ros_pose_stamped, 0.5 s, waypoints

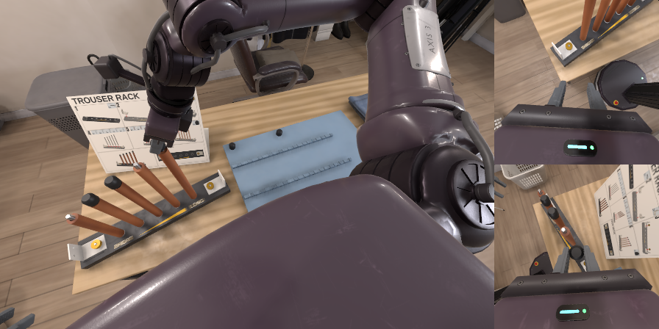R 422 -6 361, 25 43 -87, 86 -50 0, 27. L 301 415 190, 35 -36 -87, -71 -71 1, 41. Base. Head -33 60. Camera 109 -34 693, 42 -27 -87, -54 -84 0
right_pose: {position: {x: 0.4225, y: -0.0056, z: 0.3607}, orientation: {x: -0.837, y: -0.482, z: -0.224, w: 0.131}}
right_gripper: {position: 0.0265}
left_pose: {position: {x: 0.3008, y: 0.4150, z: 0.1905}, orientation: {x: 0.893, y: -0.369, z: 0.238, w: 0.101}}
left_gripper: {position: 0.0409}
base: {forward: 0.0000, left: 0.0000, turn_left: 0.000}
head: {pan: -0.575, tilt: 1.048}

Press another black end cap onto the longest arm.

right_pose: {position: {x: 0.4228, y: -0.0051, z: 0.3527}, orientation: {x: -0.837, y: -0.481, z: -0.225, w: 0.132}}
right_gripper: {position: 0.0015}
left_pose: {position: {x: 0.3007, y: 0.4148, z: 0.1906}, orientation: {x: 0.893, y: -0.369, z: 0.237, w: 0.101}}
head: {pan: -0.574, tilt: 1.048}
